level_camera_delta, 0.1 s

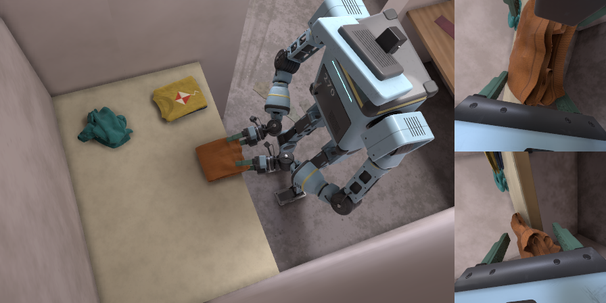R 193 1666 688, -92 27 -28, 25 96 8, 88. L 232 1668 577, -97 25 -6, 25 97 9, 88. Base. Camera 1670, 10 93 36, 99 -11 0

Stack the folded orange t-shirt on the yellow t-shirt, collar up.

R507496502500500500484 L510494504500500500484 B500500500
